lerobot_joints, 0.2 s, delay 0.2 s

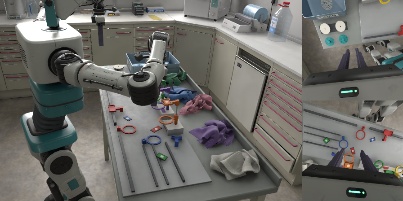R joints 95 68 -81 118 -75 102 -116, 360 -292 188, -9 5 -99, 20 98 3, 64. L joints 124 66 -104 108 -71 102 25, 400 330 255, 0 0 -100, -31 -95 0, 24. Torso joints 402. Base. Camera -183 -1126 738, 48 73 -49, 85 -53 3
{"right_j1.pos": 95.4, "right_j2.pos": 67.9, "right_j3.pos": -80.9, "right_j4.pos": 117.8, "right_j5.pos": -75.4, "right_j6.pos": 102.4, "right_j7.pos": -116.1, "right_grip.pos": 50, "left_j1.pos": 124.2, "left_j2.pos": 65.6, "left_j3.pos": -103.9, "left_j4.pos": 108.5, "left_j5.pos": -71.3, "left_j6.pos": 102.0, "left_j7.pos": 25.1, "left_grip.pos": 19, "t1.pos": 402.3, "forward.pos": 0.0, "left.pos": 0.0, "turn_left.pos": 0.0}

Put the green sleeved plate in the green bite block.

{"right_j1.pos": 87.5, "right_j2.pos": 84.2, "right_j3.pos": -82.9, "right_j4.pos": 116.6, "right_j5.pos": -79.9, "right_j6.pos": 99.7, "right_j7.pos": -138.0, "right_grip.pos": 50, "left_j1.pos": 124.2, "left_j2.pos": 65.5, "left_j3.pos": -103.9, "left_j4.pos": 108.5, "left_j5.pos": -71.4, "left_j6.pos": 102.0, "left_j7.pos": 25.2, "left_grip.pos": 19, "t1.pos": 402.3, "forward.pos": 0.1, "left.pos": 0.0, "turn_left.pos": 0.0}
